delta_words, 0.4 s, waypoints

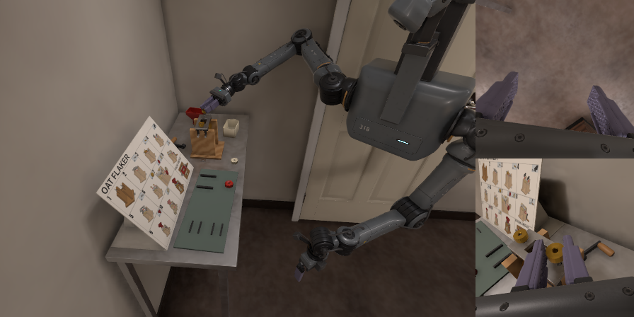R -149 566 1078, -71 35 -61, -65 0 76, 24. L 276 967 512, -4 100 1, 86 3 50, 94. Base. Camera 1623, 0 63 78, 100 0 0

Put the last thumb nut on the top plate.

R right 1 down 13 close 13 L right 0 B500500500
